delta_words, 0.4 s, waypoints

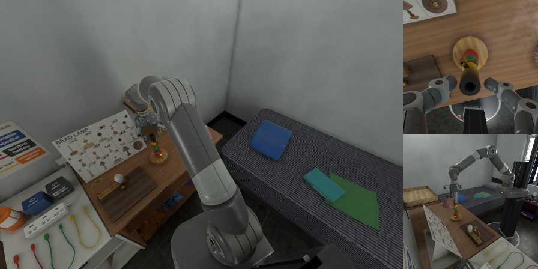R -301 663 616, 0 100 1, 87 0 48, 43, tips 0 -34 176, 30 123 159, 0 32 178, -30 123 159. Base. Camera 1649, 0 73 69, 100 0 0

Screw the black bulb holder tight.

R right 0 ccw 48t500500500i500502498m500500500r500502498 B500500500
